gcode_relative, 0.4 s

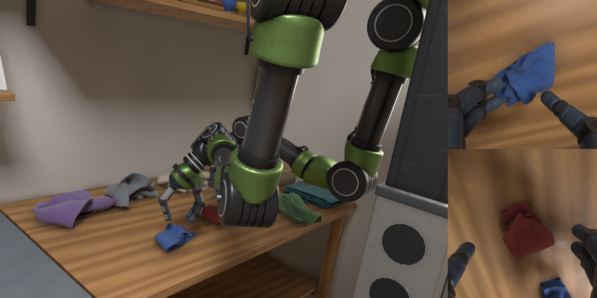R 526 -215 99, 0 0 -100, -99 14 0, 116, tips 0 -67 145, 12 67 147, -12 67 147. L 472 22 82, 9 -1 -100, 42 91 3, 44, tips 0 31 145, 12 -31 146, -12 -31 146. Base. Camera -266 745 533, 63 -74 -23, -74 -66 13

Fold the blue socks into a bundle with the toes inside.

T1 G91 G1 X0.0 Y0.0 Z0.0 A0.0 B0.0 C0.0 S116.3
T2 G91 G1 X-4.0 Y-6.5 Z-12.9 A-1.2 B-2.2 C12.1 S35.0
T2 M100 (thumb) 0.0 -0.6 0.2
T2 M100 (index) 0.0 0.7 0.0
T2 M100 (middle) 0.0 1.7 0.1
